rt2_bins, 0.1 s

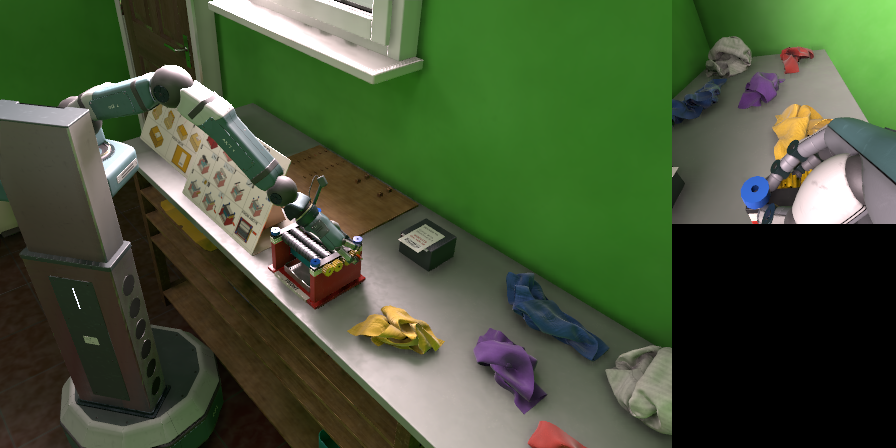R -20 -761 988, 47 -52 -71, -82 -55 -14, 21, tips 16 31 123, 26 55 123, 3 79 127. Base. Camera -1136 -915 1890, 79 14 -59, 19 -98 2

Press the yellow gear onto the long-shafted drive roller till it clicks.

0 127 127 129 128 128 128 237 128 128 128 128 128 128 128 128 128 128 128 128
